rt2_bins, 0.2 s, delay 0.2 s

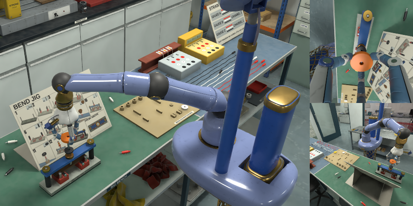R 442 483 210, 2 -2 -100, 94 -34 2, 48, tips 0 -31 146, 28 16 146, -29 16 146. Base. Camera -542 1180 1218, 51 -63 -58, -75 -66 5

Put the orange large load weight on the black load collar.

0 128 128 128 128 129 129 194 128 128 128 128 128 128 128 128 128 128 128 128
